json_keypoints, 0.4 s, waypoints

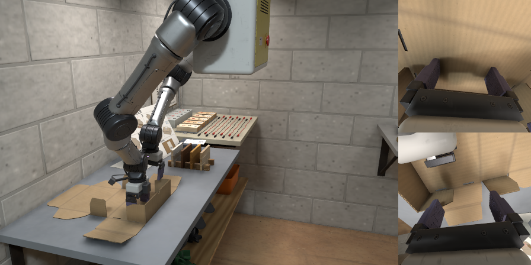R 379 -113 90, 11 0 -99, 99 1 11, 94. L 359 20 15, 0 0 -100, 2 -100 0, 94. Base. Camera -247 1085 639, 31 -91 -27, -95 -32 -1
{"right": {"points": [365.9, -113.2, 209.7, 322.7, -113.5, 84.1, 436.0, -112.1, 96.9]}, "left": {"points": [359.6, 19.5, 134.8, 360.6, -37.2, 14.7, 358.3, 76.3, 14.8]}, "base": [0.0, 0.0, 0.000]}

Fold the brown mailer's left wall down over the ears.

{"right": {"points": [374.8, -114.0, 211.6, 332.1, -114.4, 85.8, 445.3, -113.0, 99.0]}, "left": {"points": [358.4, 20.1, 124.9, 359.3, -36.9, 4.9, 357.4, 77.1, 4.8]}}
